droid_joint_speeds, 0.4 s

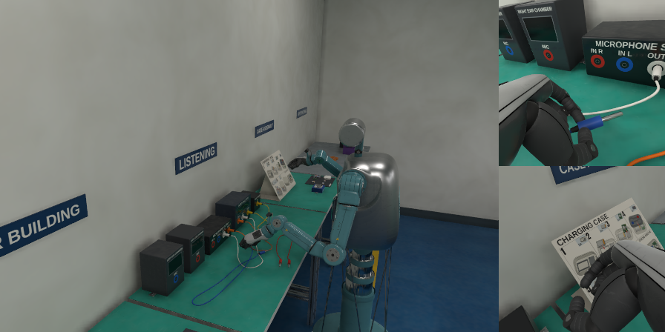R joints 13 48 11 131 26 -75 102, 521 -382 1086, 73 42 -55, 50 -87 0, 7, tips 18 31 106, 18 63 108, 6 44 74. L joints 8 21 -1 114 5 -70 69, 515 313 858, 39 -35 -85, -67 -74 1, 2, tips 18 -35 106, 19 -58 107, 7 -45 63. Torso joints 314. Base. Camera -94 1818 1710, 36 -90 -26, -93 -38 1

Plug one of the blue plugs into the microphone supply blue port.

[0.00, 0.00, 0.00, 0.00, 0.00, 0.00, 0.00, 0.92, 0.000, 0.000, 0.000, 0.000, 0.000, 0.000, 0.000, 0.000, 0.000, 0.60, -0.33, -0.46, -0.58, -1.01, -0.61, 1.09, 1.00, 0.000, 0.000, 0.000, 0.000, 0.000, 0.000, 0.000, 0.000, 0.000, -0.001, 0.000, 0.000, 0.000]
